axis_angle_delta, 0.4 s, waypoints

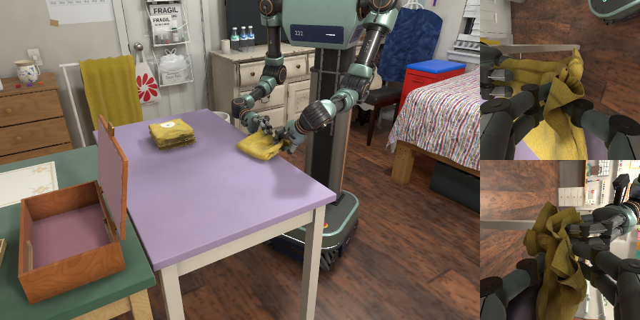R 436 -42 26, 44 87 -22, 7 21 98, 23, tips 0 -19 145, 12 20 146, -12 21 146. L 468 39 23, -24 -66 -71, 24 67 -71, 0, tips 0 7 142, 12 -10 145, -12 -10 145. Base. Camera 1488 595 563, -72 -52 -46, -58 82 -3

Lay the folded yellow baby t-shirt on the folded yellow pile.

right position: 0.0 -0.1 -0.2; rotation: 0.71 -0.06 0.70 0.7; gripper: 1.1; thumb: 0.0 0.6 0.0; index: 0.0 -0.7 0.0; middle: 0.0 -0.7 0.0
left position: 0.0 0.0 0.0; gripper: 0.0; thumb: 0.0 -1.7 -0.9; index: 0.0 1.7 -0.8; middle: 0.0 1.7 -0.8
base: 0.0 0.0 0.0
